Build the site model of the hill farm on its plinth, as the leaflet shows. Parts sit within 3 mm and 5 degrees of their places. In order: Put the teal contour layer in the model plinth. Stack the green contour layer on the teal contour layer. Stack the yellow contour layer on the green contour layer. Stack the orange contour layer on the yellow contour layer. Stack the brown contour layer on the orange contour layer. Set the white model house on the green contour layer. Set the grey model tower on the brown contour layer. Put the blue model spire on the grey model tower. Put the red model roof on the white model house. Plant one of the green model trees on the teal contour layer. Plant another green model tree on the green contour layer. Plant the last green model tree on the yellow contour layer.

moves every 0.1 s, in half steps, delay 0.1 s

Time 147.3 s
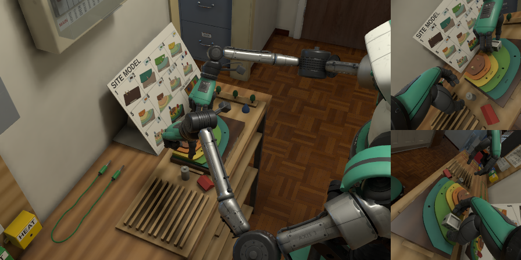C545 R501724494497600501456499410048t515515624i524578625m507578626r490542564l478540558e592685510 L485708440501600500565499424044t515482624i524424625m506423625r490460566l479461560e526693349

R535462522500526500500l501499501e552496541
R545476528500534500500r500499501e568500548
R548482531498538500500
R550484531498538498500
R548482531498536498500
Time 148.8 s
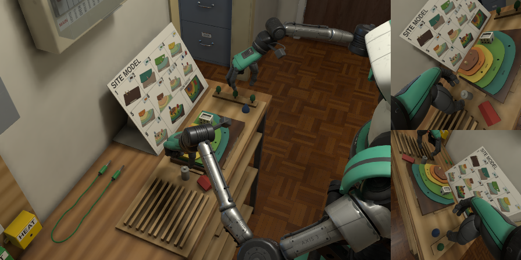C545 R536707517499600502401500483048t515515624i524578625m507578626r490540566l479539559e641678532 L485720440499600499557500418044t515482624i524424625m506423625r490460566l479461560e529697346

R512516507500508498500
R504512502500502498500
R500504502
R500500500
hold
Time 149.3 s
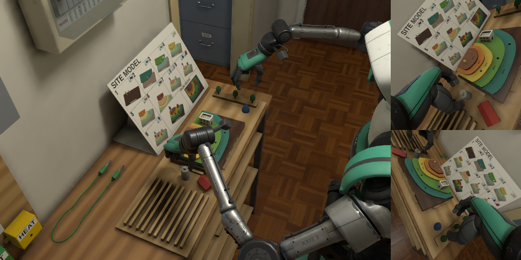C545 R539710519500600502400500492048t515515624i524578625m507578626r490540566l479539559e645677532 L485721440499600499557500418044t515482624i524424625m506423625r490460566l479461560e529698346

hold
R500500500
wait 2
L502514500
L502530500
L500538498500502498500
L498534498
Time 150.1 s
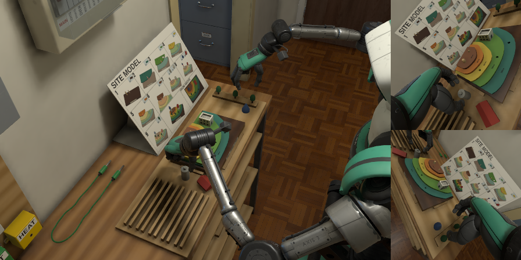C545 R539710519500600502400500492048t515515624i524578625m507578626r490540566l479539559e645677532 L485724440499600499557500418044t515482624i524424625m506423625r490460566l479461560e530699345

L500528498500500500500
L502518500
L500508500
hold
L500500500
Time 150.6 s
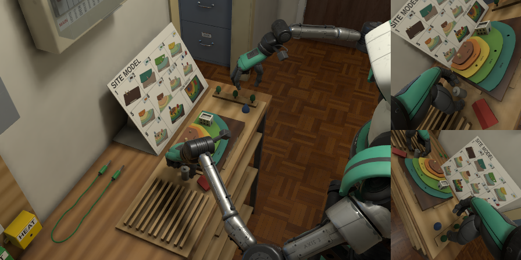C545 R539710519500600502400500492048t515515624i524578625m507578626r490540566l479539559e645677532 L485730440500600500557500418044t515482624i524424625m506423625r490460566l479461560e531701345

hold
Lt500497500i500503500m500502500
Lt500492500i500508500m500508500
Lt500488500i500512500m500512500
Lt500489500i500511500m500512500
Lt500498500i500502500m500501500r500500499l500500499
Lt500497499i500501499m500501499r500500497l500500498
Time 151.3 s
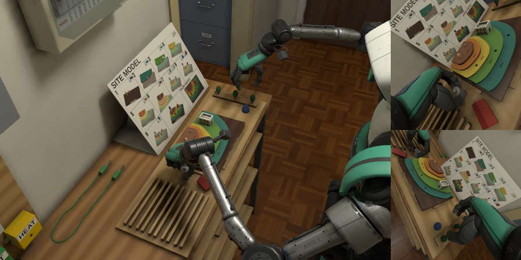C545 R539710519500600502400500492048t515515624i524578625m507578626r490540566l479539559e645677532 L485731440500600500557500418023t515472624i524435626m506434625r490460566l479461560e531701345

Lt500495499i500502499m500502499l501500497
Lr500500497
L500496500l500499498
L500476500t500497499r500499498l500499498
L502454506
